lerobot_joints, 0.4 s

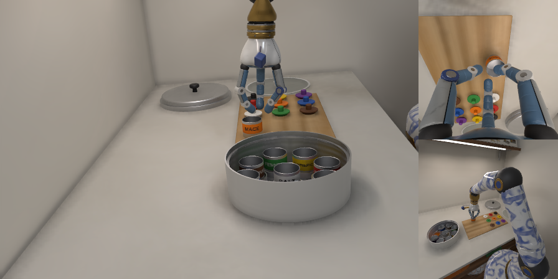R joints -15 29 -11 94 10 53 31, 563 73 81, 8 6 -100, 86 -51 4, 24, tips 0 -20 146, 17 10 146, -17 10 146. Torso joints 459. Base. Camera 547 1025 388, 13 -92 -37, -99 -10 -10
{"j1.pos": -14.9, "j2.pos": 29.5, "j3.pos": -10.7, "j4.pos": 93.5, "j5.pos": 9.9, "j6.pos": 53.1, "j7.pos": 31.1, "grip.pos": 17, "thumb_x.pos": 0.0, "thumb_y.pos": -20.5, "thumb_z.pos": 146.4, "index_x.pos": 17.2, "index_y.pos": 9.9, "index_z.pos": 146.3, "middle_x.pos": -17.5, "middle_y.pos": 10.0, "middle_z.pos": 146.2, "t1.pos": 458.7, "forward.pos": 0.0, "left.pos": 0.0, "turn_left.pos": 0.0}

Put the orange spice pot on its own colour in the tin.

{"j1.pos": -13.5, "j2.pos": 29.8, "j3.pos": -10.6, "j4.pos": 93.6, "j5.pos": 9.7, "j6.pos": 52.7, "j7.pos": 28.7, "grip.pos": 17, "thumb_x.pos": 0.0, "thumb_y.pos": -19.8, "thumb_z.pos": 146.4, "index_x.pos": 16.5, "index_y.pos": 10.6, "index_z.pos": 146.0, "middle_x.pos": -17.6, "middle_y.pos": 10.0, "middle_z.pos": 146.2, "t1.pos": 458.7, "forward.pos": 0.0, "left.pos": 0.1, "turn_left.pos": 0.0}
